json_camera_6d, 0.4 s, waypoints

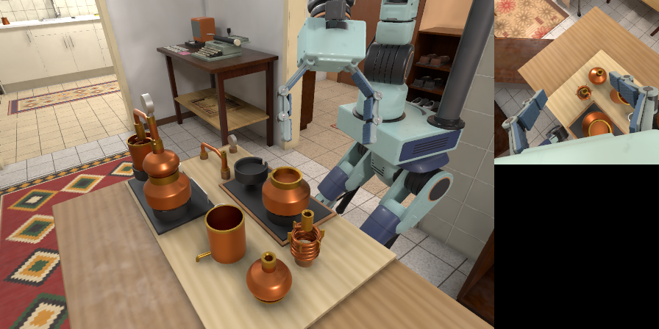R 130 -42 470, -3 100 -3, -100 -3 -8, 124. Camera 1271, -5 -85 -53
{"arm": {"position": [0.130, -0.042, 0.470], "rotation": [0.082, -0.029, -0.996, -0.996, -0.028, -0.082], "gripper": 0.124}}

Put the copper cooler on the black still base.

{"arm": {"position": [0.019, 0.004, 0.489], "rotation": [0.135, 0.132, -0.982, -0.918, -0.357, -0.174], "gripper": 0.115}}
